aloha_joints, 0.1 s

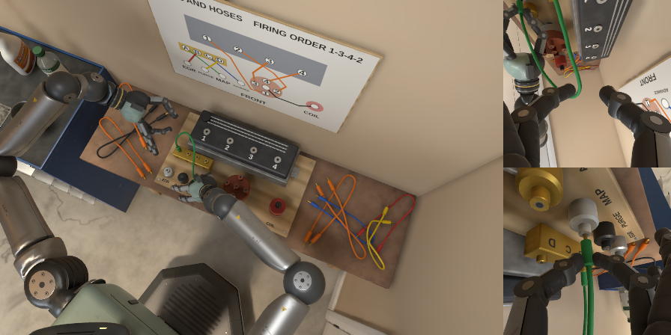R joints 94 7 -104 95 -39 -6 15, 505 211 96, 16 60 -79, -95 31 4, 5, tips 0 -11 144, 23 78 145, 0 12 145, -23 78 145. L joints 101 75 -80 95 -69 36 -52, 574 328 315, 33 -69 -64, 94 18 29, 26, tips 0 23 145, 23 -100 131, 0 -21 147, -23 -101 131. Torso joints 702. Base. Camera 359 -139 1309, 24 18 -96, 59 -81 0
[1.759, 1.309, -1.390, 1.652, -1.196, 0.633, -0.911, 0.20, 0.000, 0.023, 0.145, 0.023, -0.100, 0.131, 0.000, -0.021, 0.147, -0.023, -0.101, 0.131, 1.632, 0.122, -1.819, 1.663, -0.675, -0.108, 0.270, 0.04, 0.000, -0.011, 0.144, 0.023, 0.078, 0.145, 0.000, 0.012, 0.145, -0.023, 0.078, 0.145, 0.702, 0.000, 0.000, 0.000]

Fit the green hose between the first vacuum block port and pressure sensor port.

[1.759, 1.309, -1.390, 1.650, -1.197, 0.634, -0.912, 0.20, 0.000, 0.023, 0.145, 0.023, -0.103, 0.129, 0.000, -0.021, 0.147, -0.023, -0.103, 0.128, 1.632, 0.118, -1.819, 1.657, -0.682, -0.100, 0.273, 0.00, 0.000, 0.024, 0.120, 0.023, 0.077, 0.145, 0.000, -0.041, 0.091, -0.023, 0.078, 0.145, 0.701, 0.000, 0.000, 0.000]
